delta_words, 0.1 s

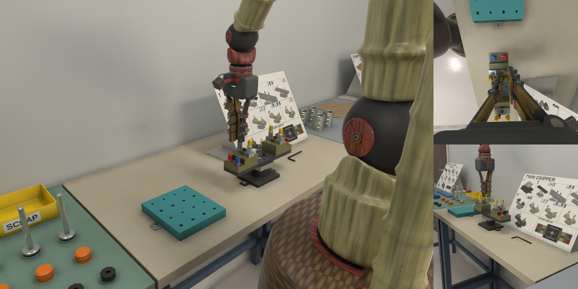R 67 342 907, 0 100 2, -68 -1 73, 10. Camera 504, 0 38 93, 100 -1 0

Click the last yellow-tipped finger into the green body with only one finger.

R down 9 near 2 tipaway 0 close 10
